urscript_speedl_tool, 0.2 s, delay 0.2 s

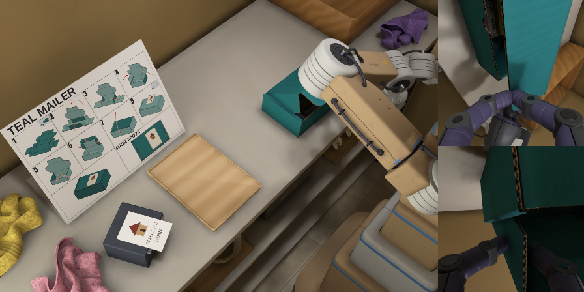R 356 1043 1039, -86 35 37, -44 -14 -89, 0, tips 0 -10 145, 0 5 145. L 376 990 927, -7 65 75, -51 -67 54, 0, tips 0 7 145, 0 -4 145. Base. Camera 1150, 1 81 58, 100 -1 0

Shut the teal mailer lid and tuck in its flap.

speedl(in_tool([0.000, 0.000, 0.000, 0.00, 0.00, 0.00]), a=5) # right
rq_move(243) # right
set_thumb([0.000, -0.020, 0.001]) # right
set_index([0.000, 0.029, 0.003]) # right
speedl(in_tool([0.000, 0.000, 0.000, 0.00, 0.00, 0.00]), a=5) # left
rq_move(255) # left
set_thumb([0.000, 0.000, 0.000]) # left
set_index([0.000, 0.000, 0.000]) # left
set_base([0.000, 0.000, 0.00])
